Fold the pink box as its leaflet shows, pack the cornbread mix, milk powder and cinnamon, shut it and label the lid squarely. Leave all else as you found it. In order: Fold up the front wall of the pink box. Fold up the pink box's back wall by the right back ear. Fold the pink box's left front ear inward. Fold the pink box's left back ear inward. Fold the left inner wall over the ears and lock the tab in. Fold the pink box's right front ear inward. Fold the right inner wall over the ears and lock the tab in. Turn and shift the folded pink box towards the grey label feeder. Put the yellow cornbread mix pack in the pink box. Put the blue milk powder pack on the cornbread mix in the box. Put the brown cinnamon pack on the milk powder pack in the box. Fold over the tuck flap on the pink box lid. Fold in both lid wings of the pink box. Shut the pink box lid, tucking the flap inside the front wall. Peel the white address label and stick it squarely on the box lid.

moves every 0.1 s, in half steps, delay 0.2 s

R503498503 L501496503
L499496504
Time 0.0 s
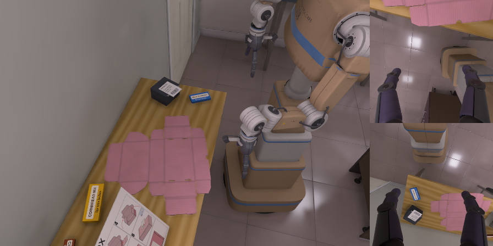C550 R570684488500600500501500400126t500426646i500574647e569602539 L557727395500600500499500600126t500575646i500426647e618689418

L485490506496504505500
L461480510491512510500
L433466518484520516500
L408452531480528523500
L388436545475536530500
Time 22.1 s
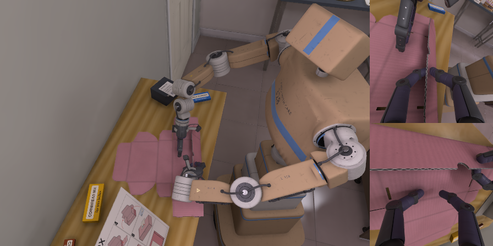C550 R495761425492593463506463407031t500476646i500524646e537685489 L514756405516561578595469505000t500503643i500491645e551696339

L520490498499500521500
L529492501499500534500
L539492502497500547500
L547494503496500558500
Rt500490502 L551500504498500565500
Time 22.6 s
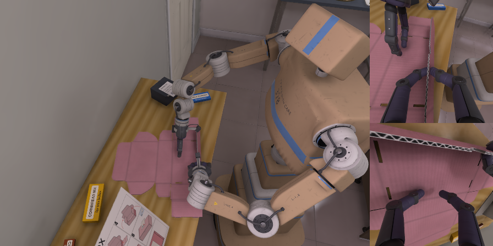C550 R495762425492592463506463407030t500477646i500524646e537685488 L519754405497565576600497506000t500503643i500491645e566709324

L542500506499502552500
L524496504500502525500
hold
hold
R496468526511498493500
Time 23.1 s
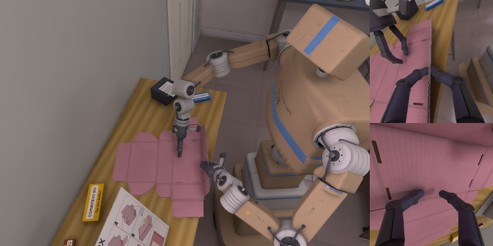C550 R495762425492592463506463407030t500477645i500524646e537685488 L527754405475561575595531506000t500503644i500491645e583717316

R489430551521496488500e488422467
R487416565510498489500t500500501e485418506
R486424580494502492500t500506499e486438561 L504496501
R486440599471506492500t500507498e497472623 L507486504499500496500
R488460606453508495500 L509474505500500494500
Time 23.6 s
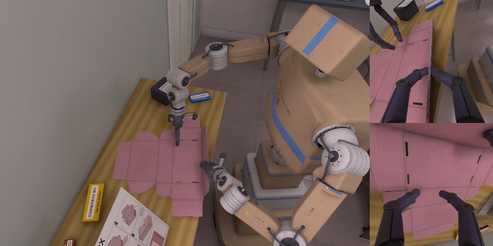C550 R491747438499595469504469405037t500470648i500524646e534670492 L527753405475561576595531506000t500503644i500491645e583717316

R486464613442512498500 L508468503501500492500
R485468609440512497500t500501500 L508468501501500492500
R488482599442512498500 L511468499501500492500
R489504583448516499500 L509466499501500492500
R497544560458520499500 L509468499501500492500
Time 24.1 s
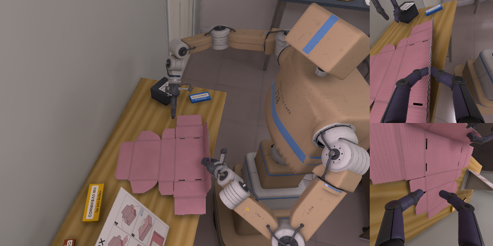C550 R487738466496569427494427432032t500475646i500524646e543677527 L529746406480562576597524506000t500503644i500491645e580714315

R504574533469520498500 L510468501501500492500
R506556513484512499500 L511468499501500492500
L509468499501502490500e474476496
L509468499501502490500e473468491
L511470499501500492500e479474493
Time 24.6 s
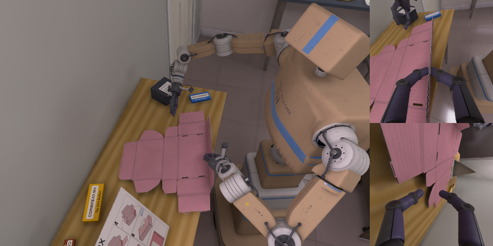C550 R486749475487549414486413452032t500475646i500524646e548688529 L531738406485563576598516506000t500503644i500491645e574709314

L506480500
L504492499
hold
hold
hold
hold
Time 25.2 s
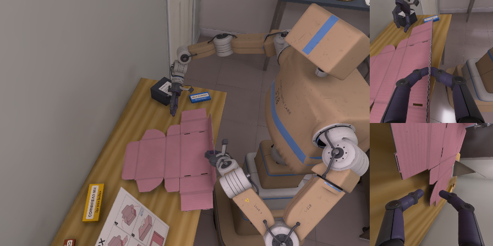C550 R486749474487550414486413452032t500475646i500524646e548688530 L532734406487563576599513506000t500503644i500491645e572706313

R503496497
R504496495
R504496495
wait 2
R509522473497506501500
R513544449497510503500
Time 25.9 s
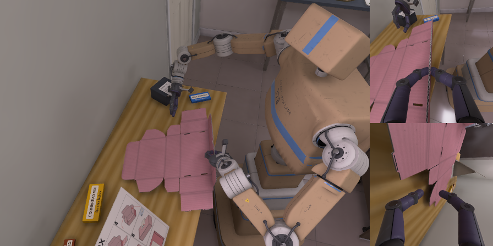C550 R486749474487550414486413452032t500475646i500524646e548688529 L532734406487563576599513506000t500503644i500491645e572706313

R509536448497508501500
R501518458
R498510461500502500500
R499506466 Lt500473481i500540471
R501500477
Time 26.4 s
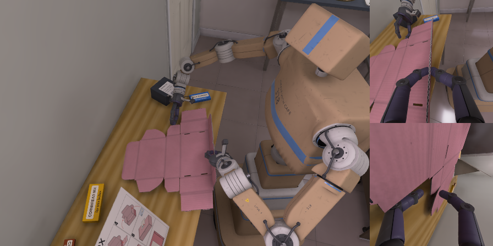C550 R486757462482548414484413454032t500475646i500524646e550697526 L532734406487563576599513506000t500503644i500491645e572706313

hold
hold
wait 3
R504496501
hold
hold
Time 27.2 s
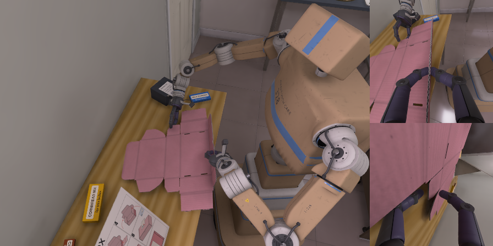C550 R486758459482548414484413454032t500475646i500524646e550698525 L532734406487563576599513506000t500503643i500491645e572706313

hold
Rt500505500i500495500
hold
Rt500505500
Rt500505500i500495500
Rt500505500i500495500
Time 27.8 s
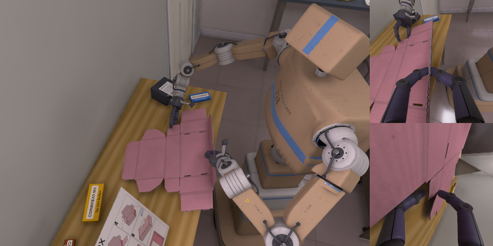C550 R486758460482548414484413454023t500480646i500520646e550698525 L532734406487563576599513506000t500503643i500491645e572706313

Rt500505500
Rt500505500i500495500
Rt500505500i500495500
Rt500505500i500495500
Rt500505500i500495500
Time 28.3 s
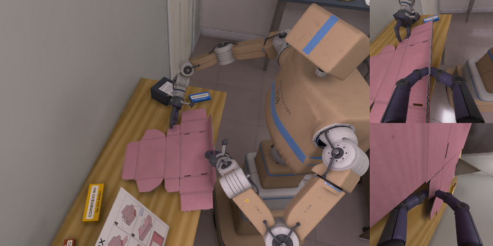C550 R486758460482548414484413454009t500488646i500513647e550698525 L532734406487563576599513506000t500503643i500491645e572706313

Rt500505500i500495500
Rt500501500i500499500
Rt500512494i500482491
Rt500523486i500466478
Rt500531479i500457466
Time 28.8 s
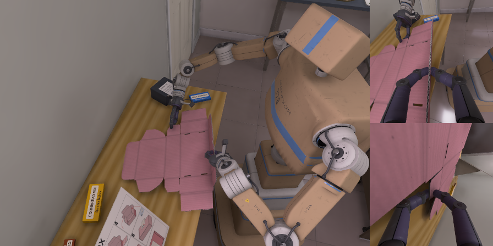C550 R486758460482548414484412454001t500492646i500510647e550698525 L532734406487563576599513506000t500503643i500491645e572706313

Rt500529480i500458468
R502498501i500458468
hold
hold
hold
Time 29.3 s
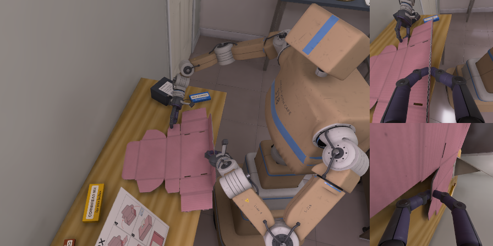C550 R486758459482548414484412455000t500495644i500508645e550698525 L532734406487563576599513506000t500503643i500491645e572706313

R503500499506498506500 L510518501500500506500
R503502497511498512500 L516538503499498515500
R504502495513496513500 L520544502500496519500
R504502495513496513500 L520546504502496520500
R504504493513496513500 L520546504502498520500
R504504493513496513500 L520546504500496519500
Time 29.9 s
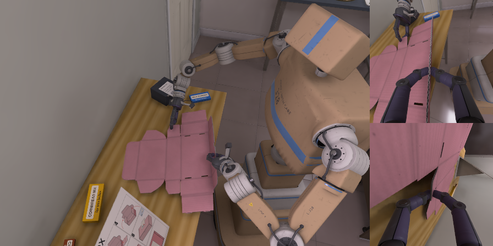C550 R485759459480553417492415448000t500495644i500508645e551698527 L535742407479562576597523508000t500503643i500491645e582713312

R502504494513496513500 L520546504500496519500
R503502497511496512500 L518542504501498517500
R503500497 L512526502501498511500
hold
R500498500502500501500
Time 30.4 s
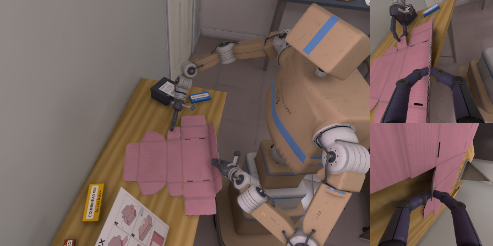C550 R486761458477559422503421439000t500495644i500508645e552698528 L539755408468557576592538511000t500503643i500491645e597721312

Rt500526482i500458467 L502500501
R502496501
Lt500479486i500532480
Lt500492496i500512495
Lt500501500i500499500
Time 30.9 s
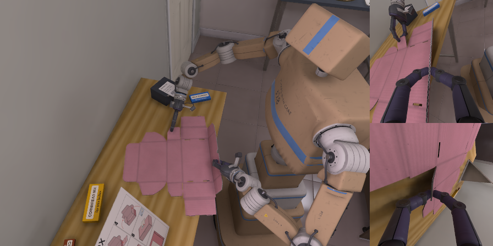C550 R485761458476559423504421439000t500495644i500508645e552698528 L539755408467556576591539511000t500503643i500491645e597721312

Lt500503500i500497500
Lt500505500i500496500
Lt500521501i500483500
Lt500534501i500469500
Lt500539502i500462501
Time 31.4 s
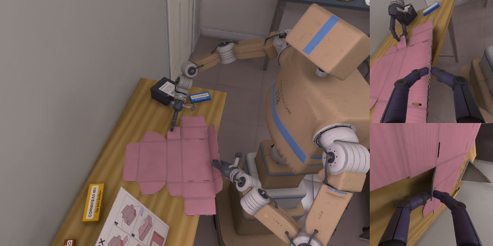C550 R485761458476559423503421439000t500495644i500508645e552698528 L539755408467556576591539511004t500508644i500487646e597721312

Lt500529501i500473501
Li500485500
hold
hold
L504494499
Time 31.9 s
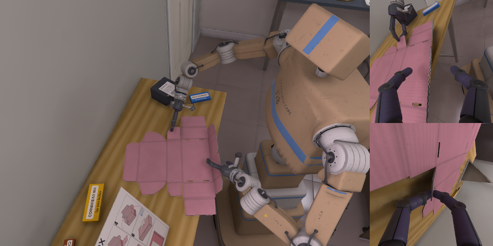C550 R485761458476559423503421439000t500495644i500508645e552698528 L539755408467556576591539511086t500552646i500449647e597721312

L511478499
L515460501
L509452503499500496500
L499454504498502487500
L470458507497504470500
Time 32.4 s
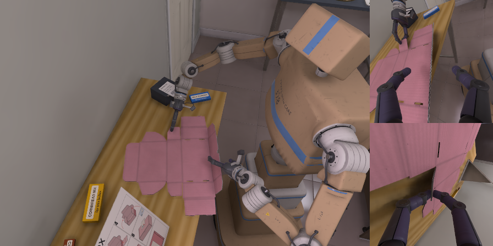C550 R485761458476559423503421439000t500495644i500508645e552698528 L541748409468557576592538511087t500552646i500448647e595719311

L446464511497506453500
L431472517495506450500
L427480524496506461500e390438558
R504496499 L424496534497504478500e413444558
L427510537498500493500e441464558
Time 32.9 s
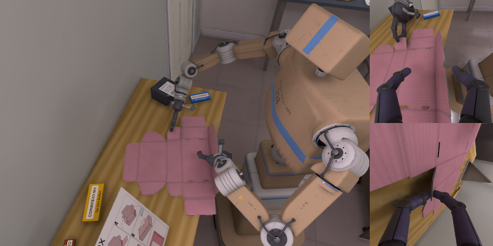C550 R485761458476559423503421439000t500495644i500508645e552698528 L527741413494566575600503506087t500552646i500448647e566706322

L455510523
L485504508
hold
Rt500526483i500458466 L503498499
L500502500
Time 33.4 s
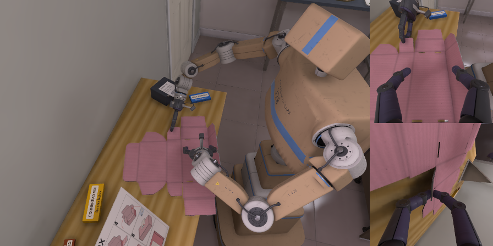C550 R485761458476559423503421439000t500495644i500508645e552698528 L517743418496567574600500505087t500552646i500448647e558701329

L499528516
L498556531500502500500
L496568537
L494564536
L498552525
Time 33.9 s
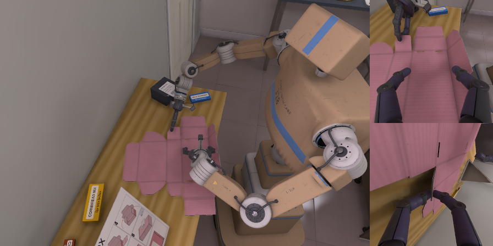C550 R485761458476559423503421439000t500495644i500508645e552698528 L515754424497567574600499504087t500552646i500448647e558705336

L502542513
L501532504
R503494497504500499500 L502524501
R505484491525500500500 L503512497
R506472483547502503500
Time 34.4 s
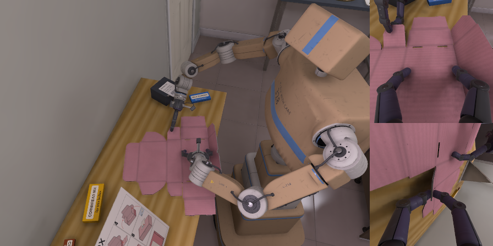C550 R485761458476560424503422438000t500495644i500508645e552698528 L514764428496566575600501505086t500552646i500449646e559708342

R506468477557504506500 L506510496
R508470471558504509500 Li500498501
R511472468558504511500e450452435 Lt500501500
R515474467553504511500
R523476470545504511500
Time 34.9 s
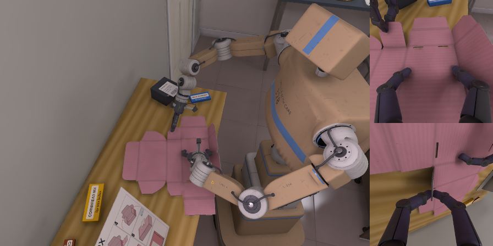C550 R487755453470587461504460408000t500495644i500508645e543688521 L514764428496566575600501504087t500552646i500449646e559708341

R527476475537502510500e471466427
R533480483527502509500e480464447 Li500496500
R538480487518502510500e487468464
R542484493508502507500e492476485 Lt500499500
R544488495e494476492 Lt500498500i500493500
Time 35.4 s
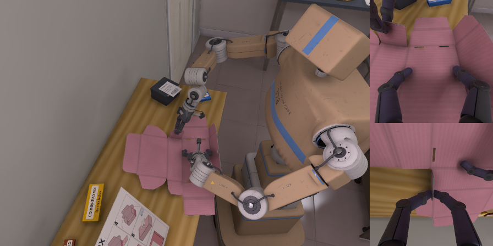C550 R493751448459591489504490401000t500495644i500508645e536679506 L515764428496566575600502504086t500554646i500452646e559708341

R544494494500502500500t500525484i500457465e494476492 Li500490500
R543500491499506497500e495482490 Lt500497500i500487500
R542504487499510497500e495486477 Li500486500
R539510483499518497500e494484462 Lt500497500i500485500
R537516477496530494500e494482443 Lt500497501i500484500
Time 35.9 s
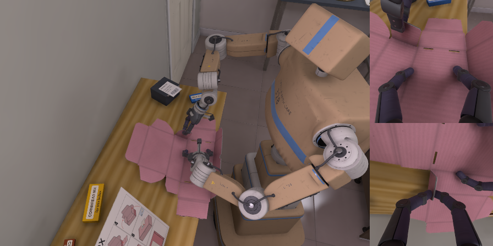C550 R502751447456589493500492400000t500495644i500508646e535674502 L515764428496566575600501504083t500554645i500454646e559708341

R535524470494540494500e497486425 Lt500497501i500482500
R528530467494548494500t500526482i500458467e504490411 Li500480499
R521534469493552496500e509490410 Li500479498
R518530478494534494500t500523485e508500444 Li500477498
R516524489496512494500e504510482 Li500476497
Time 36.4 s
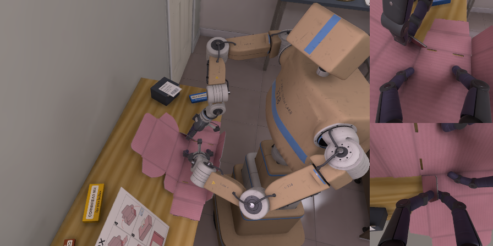C550 R506753441453588506462487408000t500500640i500512647e535668482 L515764427496566575600501504080t500552646i500455647e559708341

Re501510498 Li500475497
R514520496496498492500 Lt500499500i500473497
Li500472496
Li500471496
Lt500501500i500470495
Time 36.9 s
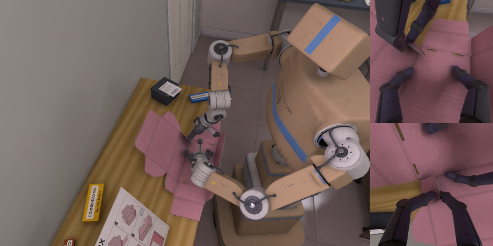C550 R506754440454588508457486411000t500501640i500513648e535668480 L516764427496566575600501504080t500551646i500454647e559708341

Li500469495
Li500468494
Lt500502500i500466494
Li500465493
Lt500503500i500464492
Li500463492
Lt500504500i500462491
Lt500504500i500461491
Lt500504500i500460490
Lt500504500
Li500459490
Li500459489
R515518494 Li500459489
R516514495 L492514499i500459488
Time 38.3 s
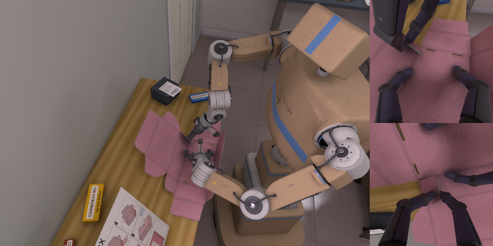C550 R506754440454588508457486411000t500501640i500513648e535668480 L516764428496566575600501504086t500555646i500452647e559708341

R518510496t500520488i500453464e501496498 L492516499i500459488
R522506497e501490496 Li500459488
R528504499e501488498
R532508498e501494496 L494516498t500501499
R537510497e503496491
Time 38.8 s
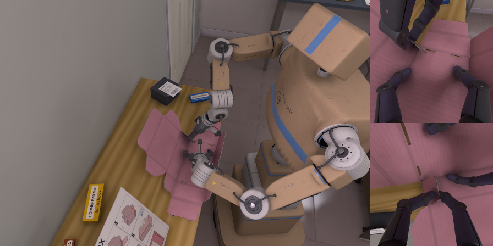C550 R509753440454589508457486411000t500501641i500511647e535664479 L516764428497566575600501504092t500554646i500446646e559708342

R539512496e501494490 L499516497i500466489
R538516494t500522485i500455465e503498486 Lt500500501i500483496
R537518491e503500484 Lt500494501i500508501
R535518489e507504479 L497514497t500487501i500522502
R528512490 Lt500478499i500532499
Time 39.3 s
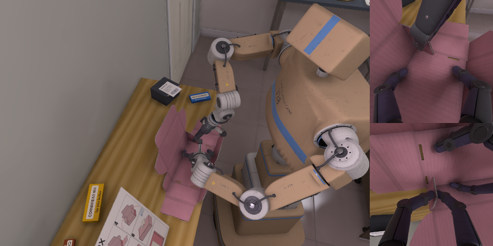C550 R515755440454588507458486410000t500500642i500511647e536663476 L516764428497566575600501504093t500553646i500444646e559708341

L504516499t500481500i500527499
Lt500490500i500516499
R511506497 Lt500500501i500504501
L506514500t500504501i500496501
L506504500498500499500t500505500i500493501
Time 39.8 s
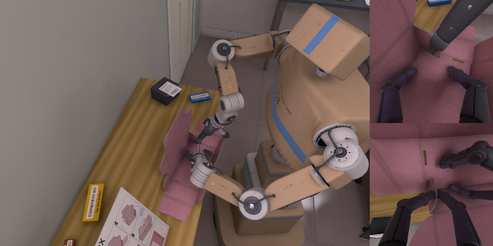C550 R517756440454589507458485410000t500500641i500511647e537663474 L515764427496566575600501505063t500542646i500462646e559708341

L503494497500502500500t500506500i500491501
L496488482500506500500t500507500i500490501
L488486460500510500500t500501500i500494500
L484490440500514500500t500505500i500491500
L482494429498518499500i500491499
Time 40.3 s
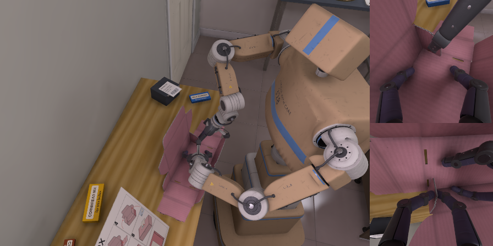C550 R518756439454589507458485410000t500500641i500511647e537663474 L514763423499566575600501500077t500548646i500455647e557706340

L482494427498520499500i500493499
R506508500 L483496429498520499500
R499508504 L489496437498514499500i500497500
R491508510t500522484i500455466e496496511 L497496451498508499500i500501500e483466513
R485508512e496494513 L514500469499500497500e504498474
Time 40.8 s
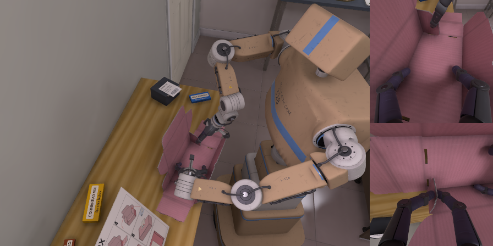C550 R517756439454589507458485410000t500500641i500511647e537662474 L508763404511566574599501484089t500552646i500446646e549692343

R484510511 L523502482498494499500e524526447
R484510511 L520500490499490502500e530534447
R481512513 L518498496500490500500e531532458
R484512511 L516498503498490499500e528528471
R486512510 L515498505498490499500e525524477
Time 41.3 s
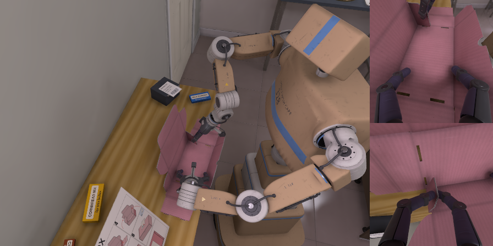C550 R512755441454589507458485410000t500501640i500512647e536660477 L512763398508566574599500489087t500551646i500448646e555697331

R485512508 L515498505500490500500t500503499e525520477
R485512508 L516498508502488501500
R485512506 L516498508500490500500
R488512504 L516498508500490500500
R494512504 L516498509500490500500
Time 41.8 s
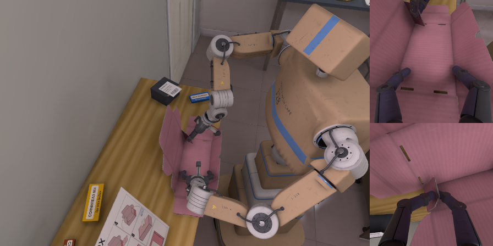C550 R507755442455589507458485411000t500501640i500512647e535660479 L515763399500567574600500499089t500553645i500448646e562704325

Rt500520488i500454465 L516498508500490500500t500501500
Lt500501501
L506498502
hold
hold
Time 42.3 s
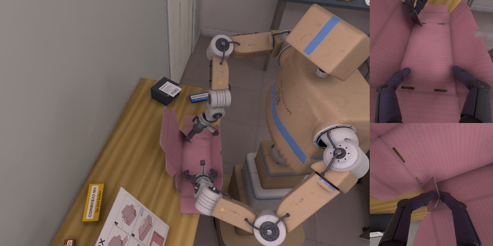C550 R506755442455589507458485411000t500501640i500512647e535660479 L518763400496567574600500506088t500552646i500448646e566707322

R503512503 L501498503499500502500t500501500
R499512504 L497498501 B498500500
R495512503 L491498501 B495500500
R489512503 L487498502 B492500500
R484512503 L480498502 B489500500
R480512502 L477498501 B487500500
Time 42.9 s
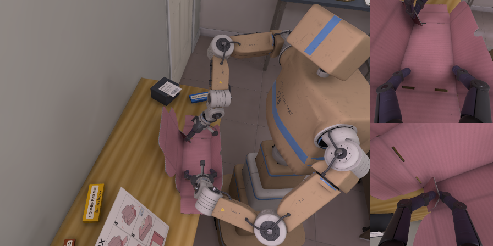C550 R505755442455589507458486411000t500501640i500512647e537660479 L518763400496567574600500506088t500553646i500448646e567707323

R478512501 L477496501 B487500500
R478512501 L477496501 B487500500
R482512503 L480498502 B489500500
R489512503 L485498499t500500499 B491500500
R493514502 L489498501 B494500500
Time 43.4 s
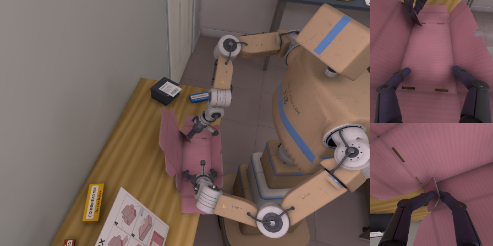C550 R505755442455589507458486411000t500501640i500512647e544661480 L518763401495567574600500506089t500553646i500448646e569703328

hold
hold
R505512504
hold
hold
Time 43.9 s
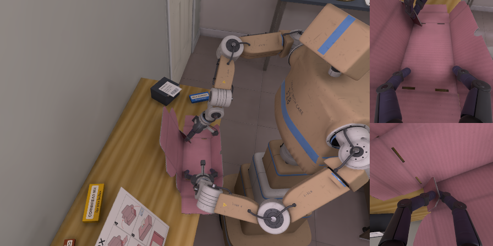C550 R505755442455589507458486411000t500501640i500512647e545661480 L518763400495567574600500506089t500553645i500448646e569702329

R501498503500500500500
L503498503
L504502501
R508504501 L506506500
L508508503
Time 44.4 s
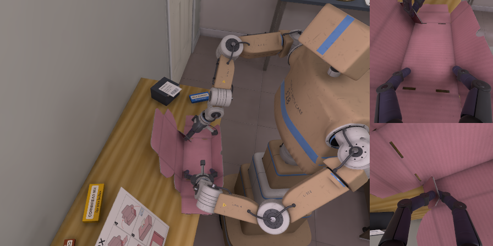C550 R505754442454588507458485411000t500501641i500512647e545661480 L518764401495567574600500506089t500553645i500448646e569703329

R509504503 L506506502t500500501
R516504509 L506506502
R521506513 L506506502
R523512514 Li500500501
R523516512
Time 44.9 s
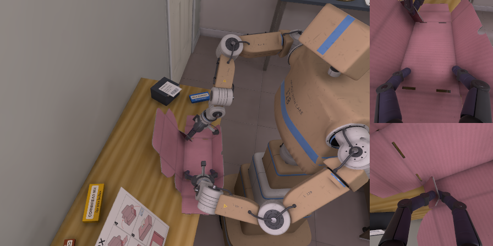C550 R507754443454588507458485410000t500502641i500512648e545660481 L518764401495566575600501506088t500552646i500448646e570703329

R522522509
R518522508 L502492488499502497500
R512520508 L500466462503508499500
Rt500520486 L495444439506512500500
R507514504 L496444429505510497500e482442471
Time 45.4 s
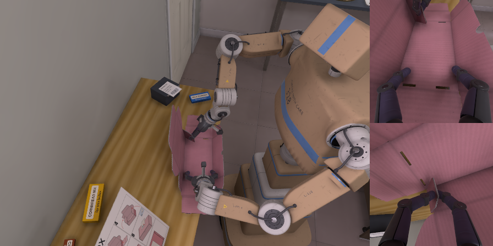C550 R510756444453588507458484410000t500501641i500512647e545662482 L518761396497566575600501503088t500552646i500448647e569701327

L497454421504506499500e489442465
L497462415504502499500e495444465
L499466413e494448473
L498466411503500499500e492446480
L499472428e490454491
